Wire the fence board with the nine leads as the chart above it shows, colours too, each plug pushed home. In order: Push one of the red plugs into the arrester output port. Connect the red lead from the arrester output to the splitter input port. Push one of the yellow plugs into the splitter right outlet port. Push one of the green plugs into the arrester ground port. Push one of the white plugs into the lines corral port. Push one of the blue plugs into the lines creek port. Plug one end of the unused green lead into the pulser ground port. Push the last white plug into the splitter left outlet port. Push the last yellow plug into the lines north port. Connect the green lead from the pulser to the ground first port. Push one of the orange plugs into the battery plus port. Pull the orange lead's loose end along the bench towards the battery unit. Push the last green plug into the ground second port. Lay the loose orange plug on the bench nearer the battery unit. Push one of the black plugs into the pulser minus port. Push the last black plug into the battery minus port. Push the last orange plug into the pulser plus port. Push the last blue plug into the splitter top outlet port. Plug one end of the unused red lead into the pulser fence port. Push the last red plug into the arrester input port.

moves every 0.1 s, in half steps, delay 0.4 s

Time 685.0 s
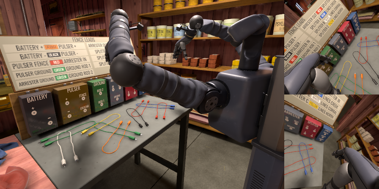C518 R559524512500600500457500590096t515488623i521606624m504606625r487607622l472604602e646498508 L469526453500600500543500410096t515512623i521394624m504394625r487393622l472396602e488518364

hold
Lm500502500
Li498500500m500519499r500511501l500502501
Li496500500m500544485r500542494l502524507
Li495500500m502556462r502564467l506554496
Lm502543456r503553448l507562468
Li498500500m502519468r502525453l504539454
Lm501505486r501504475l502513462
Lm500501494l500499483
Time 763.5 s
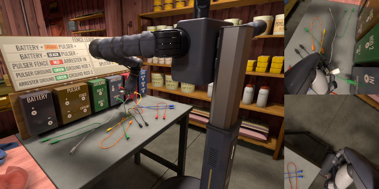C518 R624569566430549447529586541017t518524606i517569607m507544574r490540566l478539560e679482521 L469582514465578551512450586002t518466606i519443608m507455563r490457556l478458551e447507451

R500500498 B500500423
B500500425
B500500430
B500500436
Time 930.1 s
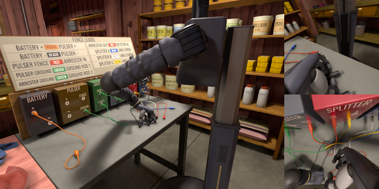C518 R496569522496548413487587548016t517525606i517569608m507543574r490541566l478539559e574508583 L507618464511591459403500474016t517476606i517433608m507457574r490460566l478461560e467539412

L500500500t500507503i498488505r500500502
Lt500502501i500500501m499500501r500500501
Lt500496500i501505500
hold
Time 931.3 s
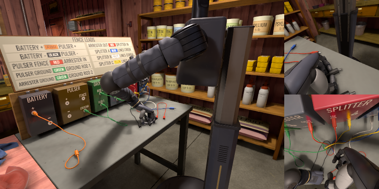C518 R496569522496548413487587548016t517525606i517569608m507543574r490541566l478539559e574508583 L507618464511591459403500474004t518468607i518440608m506457574r490460566l479461559e467539412

Lt501495498i501505498m500500497r500500497
Lt500496499m500500497r500500497l501499498
Lm500500497l501499498
Lm500500497r500500497l500500498
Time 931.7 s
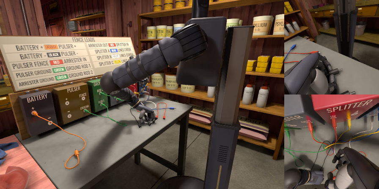C518 R496569522496548413487587548016t517525606i517569608m507543574r490541566l478539559e574508583 L507618464511591459403500474003t518467606i519442607m506457573r490460565l478461558e467539412

Lm500500497l500500498
Lm500500497r500499497l500500498
Lm500500497l500499498
L500492500t501493496i501509495m500499498
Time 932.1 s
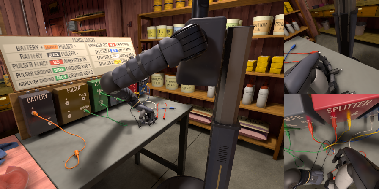C518 R496569522496548413487587548016t517525606i517569608m507543574r490541566l478539559e574508583 L507618464511591459403500474002t518466606i519442608m506457568r490460561l479460555e467539412

L500480500t501492496m500499498r499499498l500499499
L497464493t501491496i502510495l500499499
L495450487500502502500m500499499
L487442467501506506500m500499499r500499499
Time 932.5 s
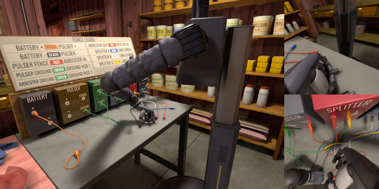C518 R496569522496548413487587548016t517525606i517569608m507543574r490541566l478539559e574508583 L507618464511591459403500474002t518466606i519442608m506457565r490459558l479460552e467539412

L476440442500510510500
L469448424501514513500i500510495r500499499
L467458415501516515500t502488494i501512493
L466466411501518515500t502486493i501514492
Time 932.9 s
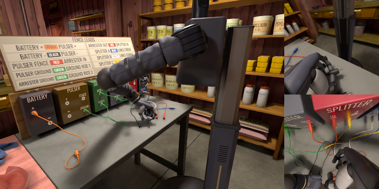C518 R496569522496548413487587548016t517525606i517569608m507543574r490541566l478539559e574508583 L507611463510591459403499474002t518466606i520442608m506456563r490458557l478458551e464535410

L466468409501518515500t502484491i501516490r500499500
L468468409501518515500t503482489i498517488
L470470408501518515500t504480488i501519487
L470470408501520513500
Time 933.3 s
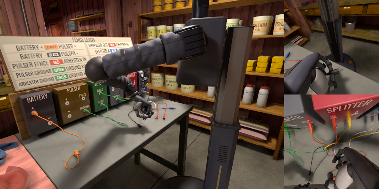C518 R496569522496548413487587548016t517525606i517569608m507543574r490541566l478539559e574508583 L500600448497592460402490484002t518466606i521443608m506455563r490458556l478458551e459523396

L472470408502520511500t504480488
L473470406500520510500
L475472405499520512500
L475474407502520511500
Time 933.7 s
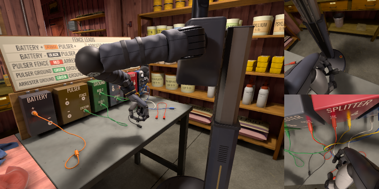C518 R496569522496548412487587548016t517525606i517569608m507543574r490541566l478539559e574508583 L491592425480591464402478499001t517466606i519443607m506455563r490457556l478458551e459514379

L475474405502518511500
L476476403502518511500
L477478403502516509500
L477480403501516506500
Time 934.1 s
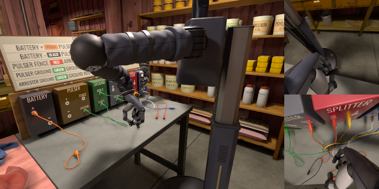C518 R496569522496548413487587548016t517525606i517569608m507543574r490541566l478539559e574508583 L485586408469590469405471511001t517466606i519443607m506455563r490457556l478458551e465506359

L477480403501514506500
L478482410500512508500
L480486420501512506500
L485488436501510504500
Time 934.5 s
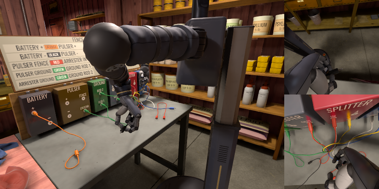C518 R496569522496548413487587548016t517525606i517569608m507543574r490541566l478539559e574508583 L479580385458588477410463524001t517466606i519443607m506455563r490457556l478458551e482502336

L490490451499508504500t504482490i503516490l500500499
L494494472t503487493i502513493m500500499r500499499l500499499
L496500489t503491496i501509496
Lr500500499
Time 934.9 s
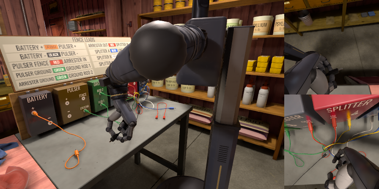C518 R496569522496548413487587548016t517525606i517569608m507543574r490541566l478539559e574508583 L474577366452586483415459532001t518466606i519443607m506455563r490457556l478458551e506504320

hold
Li502509494m500500501l500501500
hold
hold
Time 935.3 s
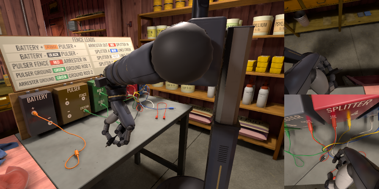C518 R496569522496548413487587548016t517525606i517569608m507543574r490541566l478539559e574508583 L473576361450585484416458534002t519466606i518443608m506455562r490456555l478457550e515505317

hold
hold
hold
hold
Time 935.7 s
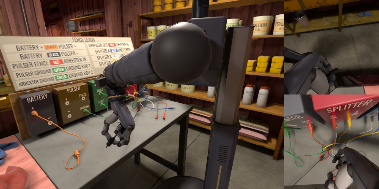C518 R496569522496548413487587548016t517525606i517569608m507543574r490541566l478539559e574508583 L473576361450585483416458534002t520466606i518443608m506455563r490457555l478458550e514505317

hold
L502496482502502500500
L500494459502506500500e558516488
L501492437500508500500e581520482
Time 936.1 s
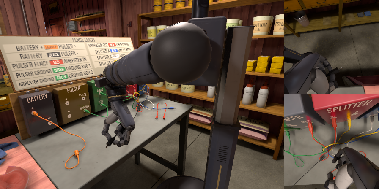C518 R496569522496548413487587548016t517525606i517569608m507543574r490541566l478539559e574508583 L473576361450585483416458534002t520466606i518443608m506455563r490457555l478458550e514505317

L503490419500510500500t500491496i502510494r500500501e595520487
L498488403500516502500
L492486404500522502500t500490495i502511493l501500501
L466484458500534502500
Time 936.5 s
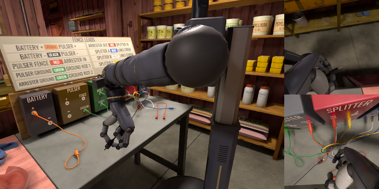C518 R496569522496548413487587548016t517525606i517569608m507543574r490541566l478539559e574508583 L473575355450585486417457536002t520466606i518443608m506455563r490457555l478458550e520506315

L436484521499544504500t501488494i503513492e465494499
L420488561499548504500t501489495i503512493e431496500
L416490576501548504500t500491496i502510494e417494505
L420488581503548505500
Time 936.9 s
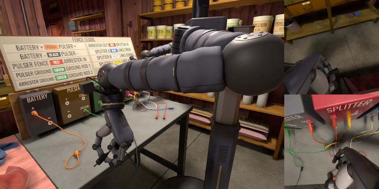C518 R496569522496548413487587548016t517525606i517569608m507543574r490541566l478539559e574508583 L472573338448585491422457545002t519466606i518443608m506455563r490457556l478458550e541509313

L423488582503548505500
L425492582503548505500t501489495i503512493
L427496585504546503500t501490496i502511494
L428498589504546503500
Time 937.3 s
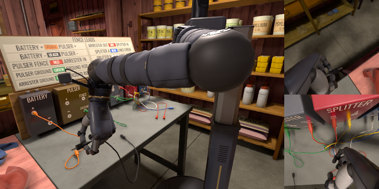C518 R496569522496548413487587548016t517525606i517569608m507543574r490541566l478539559e574508583 L454570350446583513446454571002t519466606i518443608m506455563r490457556l478458551e529507314

L432504592504546503500t501491496
L439510593504544503500t501489495i502512493
L445514595503544505500t501487493i503514491
L451518598501542504500t502485492i504516490e426488552
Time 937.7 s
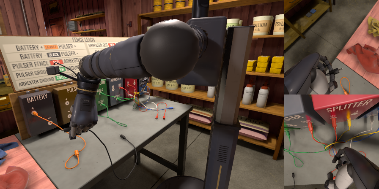C518 R496569522496548413487587549016t517525606i517569608m507543574r490541566l478539559e574508583 L438568370452582533475452584002t518466606i519443608m506455563r490457556l478458551e510503318

L455524599502540502500t502483491i504517488e426490558
L458528602502538502500t502481489i504519486e430492563
L462532600501536504500t502480488
L466536601501536504500
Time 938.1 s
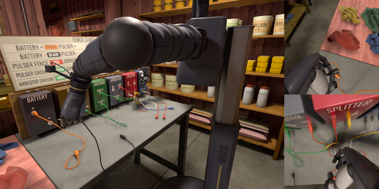C518 R496569522496548413487587549016t517525606i517569608m507543574r490541566l478539559e574508583 L426571391465580548505450586002t518466606i518443608m506455563r490457556l478458551e493501327

L469542600502534502500
L473548597502532502500
L476556593502528502500
L479564588500524500500
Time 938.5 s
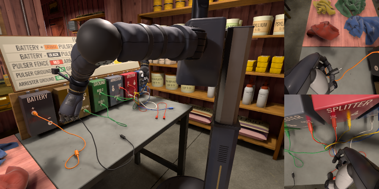C518 R496569522496548413487587549016t517525606i517569608m507543574r490541566l478539559e574508583 L418576411477579556528450582002t518466606i519443608m506455563r490457556l478458551e477500341

L480568584500520500500
L474562574502514500500
L464548564502508500500
L461530547
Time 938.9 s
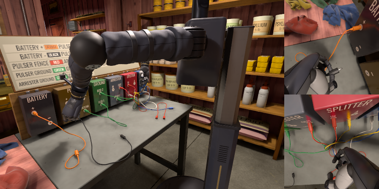C518 R496569522496548413487587549016t517525606i517569608m507543574r490541566l478539559e574508583 L412589435491579561549450571002t518466606i519443608m506455563r490457556l478458551e465504358

L467516532
L481506514
Lt502484492i503516490r500500499l500500499e498496510
Lt502489495i502512493m500500499l500499499
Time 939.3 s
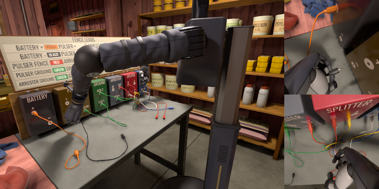C518 R496569522496548413487587549016t517525606i517569608m507543574r490541566l478539559e574508583 L406601451498578562556449565002t518466606i519443608m506455563r490457556l478458551e459513375

Lt501492497i501510495
hold
Lt501491496
L497500504496502499500
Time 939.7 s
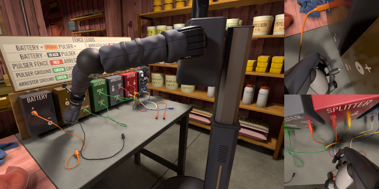C518 R496569522496548413487587548016t517525606i517569608m507543574r490541566l478539559e574508583 L402602454498578562556449566002t518466606i519443608m506455563r490457556l478458551e458515382

L492500507495504495500
L487500512493504492500
L485500511493504492500
L487500514497504495500
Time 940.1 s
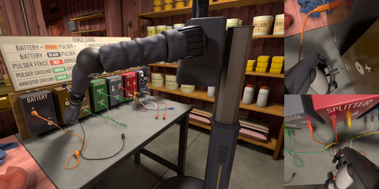C518 R496569522496548413487587548016t517525606i517569608m507543574r490541566l478539559e574508583 L402602454498578562556450566002t518466607i518443608m506455562r490457555l478457550e458515382

L490500510
L492500507
Lt501490495i502511493m500500501l501501501
Lt502488494i503513492
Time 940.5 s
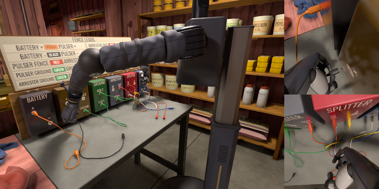C518 R496569522496548413487587548016t517525606i517569608m507543574r490541566l478539559e574508583 L400602456503581558556450566002t518466606i518443608m506455562r490457555l478457550e458515387

Lt502485492i503514490
Lt503483491i504516489
L497498504500498502500t503481489i504518487
L497498505502494502500t503480489i504519487
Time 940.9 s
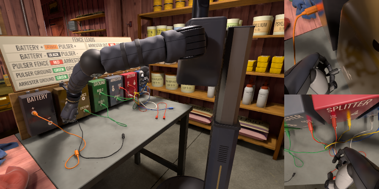C518 R496569522496548413487587549016t517525606i517569608m507543574r490541566l478539559e574508583 L399602457504581558556450566002t518466606i518443608m506455562r490457555l478458550e458516390

L494498509504488503500
L491498512503478505500t504480489
L488498516501472504500
L486496516501468506500
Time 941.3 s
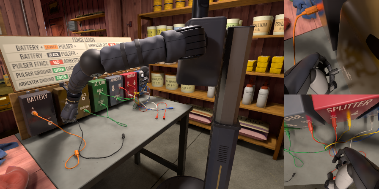C518 R496569522496548413487587548016t517525606i517569608m507543574r490541566l478539559e574508583 L399602457503581558555450567002t517466606i519443607m506455563r490457555l478458551e458516390

L484494517499472504500
L481494521498482500500
L481496521t506480488
L484496519
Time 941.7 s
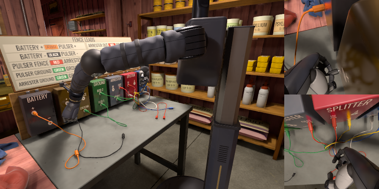C518 R496569522496548413487587549016t517525606i517569608m507543574r490541566l478539559e574508583 L397603459491580559544450575001t515466606i519443607m506455563r490457555l478458551e458516392

R497502504 L488496516
hold
hold
hold
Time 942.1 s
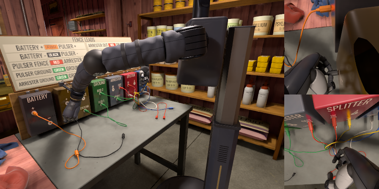C518 R496568522496549413487586549016t517525606i517569608m507543574r490541566l478539559e574508583 L396602460484581556536452580001t513465605i519443607m506455563r490457555l478458551e458517397

L490498516e504522503
Le509538496
L490498516502500500500e511542496
Le512542501
Le511542504
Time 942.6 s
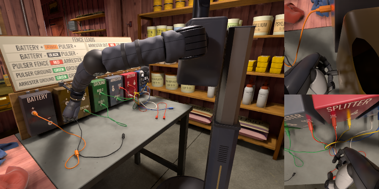C518 R497568522496549413487586549016t517525606i517569608m507543574r490541566l478539559e574508583 L396602460484581556536452580001t513465605i519443607m506455563r490457555l478458551e458517397

L490498516e513540505
Le515540507
Le516540512
Le518540514
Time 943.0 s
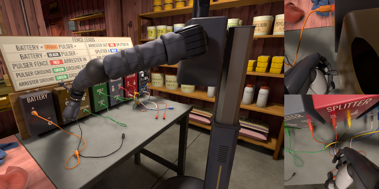C518 R497568522496549413487586549016t517525606i517569608m507543574r490541566l478539559e575508583 L396602460484581556535451580001t513464605i519443607m506455563r490457555l478458551e460525394

Le517538518
Le518536520
L493498515t507482489i504519488r499500500e517530518
L498498508t506489495i502511494m500501503r500501502l500500502
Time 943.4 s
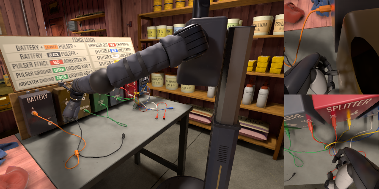C518 R497568522496549413487586549016t517525606i517569608m507543574r490541566l478539559e575508583 L396602460484581556535451580001t513464605i519443607m506455563r490457555l478458551e463534394

L505498503t505503500i500497499m500502507r500502506l501501503
L505498503t503509501i498489500m500500508r500504507l500501505
L507494497500502502500t503511502i498488500m500502506r500502508l500501504
L514478482496510501500t501510503i498489501m500501504
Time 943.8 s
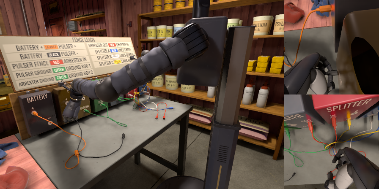C518 R497568522496549413487586549016t517525606i517569608m507543574r490541566l478539559e575508583 L396602460484581556535451580001t513464605i519443607m506455563r490457556l478458551e467542395

L524464462493520503500t501504500i500496500m500500504l500500502
L539448449492530507500
R498500498 L561444443490538510500t500499499i500502500l500500502
L584448448487544512500
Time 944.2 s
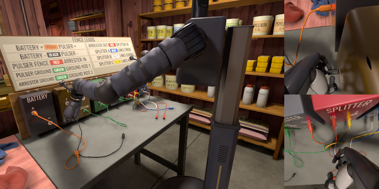C518 R496569523496548413488587548016t517525606i517569608m507543574r490541566l478539559e575508583 L397602460484581557536451579012t516472606i517434607m506456571r490460563l478460555e467543393

L605458459487548512500
L616472465489552514500
L620484466491552514500l501501501
L620494464491552514500
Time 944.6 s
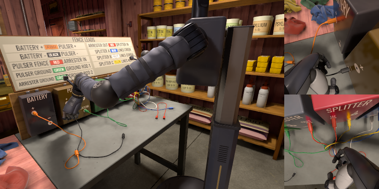C518 R496569522496548413487587548016t517525606i517569608m507543574r490541566l478539559e574508583 L406592450491584554554458573018t517476606i517430607m506456574r490460566l478460557e469540375

L620502464492552517500
L618514464496552518500
L605518469499546514500
L565514481500528508500
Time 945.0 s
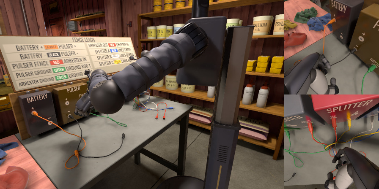C518 R496569522496548412487587548016t517525606i517569608m507543574r490541566l478539559e574508583 L430585441501588548581472551017t517475607i517431607m506456574r490460566l478460559e476535354

L528512492500512502500
L513510497500506502500
L513510499500506502500
L513510497500506502500
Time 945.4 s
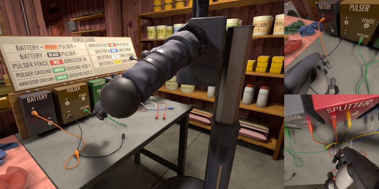C518 R496569522496548413487587548016t517525606i517569608m507543574r490541566l478539559e574508583 L455587433506590543597485518017t517475607i517431607m506456574r490460566l479461559e488529337

R502498498 L513508497500506502500e514510493
L515508499502508502500e526524491
L515510497e537532489
L514508501502508502500e546546493
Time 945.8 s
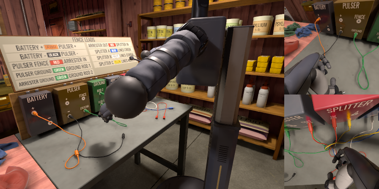C518 R496569522496548413487587548016t517525606i517569608m507543574r490541566l478539559e574508583 L460590432507591542599487511017t517475607i517431607m506456574r490460566l479461559e490529335

L516504514502512502500e565576503
L515506507502508502500e592596509
L511512486500502502500e610590511
L512512482499502504500e605574518
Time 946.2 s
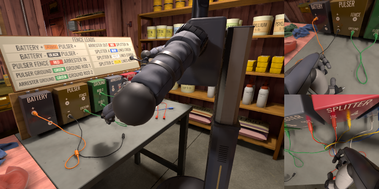C518 R496569522496548413487587548016t517525606i517569608m507543574r490541566l478539559e574508583 L463592431508590542599488506017t517475607i517431607m506456574r490460566l479461559e495533333

L513510488499504504500e593562526
L517522489499510504500e595552526
L525554487500524508500e587518504
L529572490501534513500e562492487
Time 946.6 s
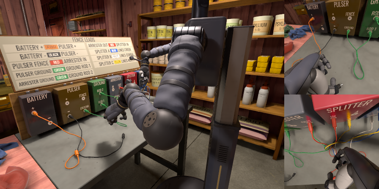C518 R496569522496548413487587548016t517525606i517569608m507543574r490541566l478539559e574508583 L466593431509590542599490500017t517475607i517431607m506456574r490460566l479461559e513550334

L518566494503530513500
L507548497502520509500
L500524498501510504500
hold
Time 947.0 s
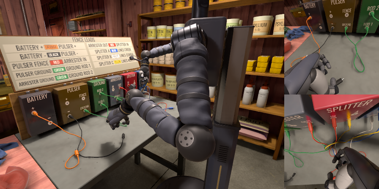C518 R496569522496548413487587548016t517525606i517569608m507543574r490541566l478539559e574508583 L470600429510591541599493490017t517475607i517431607m506456574r490460566l479461559e533560337

hold
hold
hold
L496510507500502500500
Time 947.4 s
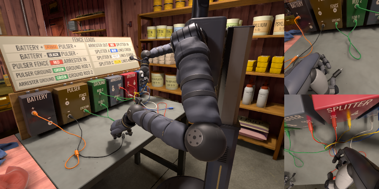C518 R496569522496548413487587548016t517525606i517569608m507543574r490541566l478539559e574508583 L473610427511591541597500474017t517475607i517431607m506456574r490460566l479461559e536557335

L493520513
L493526513500502498500
L496528511
L497526505
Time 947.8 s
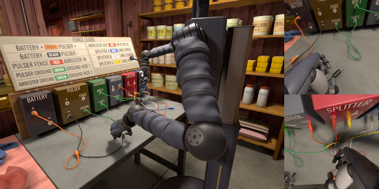C518 R496569522496548413487587548016t517525606i517569608m507543574r490541566l478539559e574508583 L473610428510591541597501474017t517475607i517431607m506456574r490460566l479461559e536557335

L498520502
L500510500
hold
hold
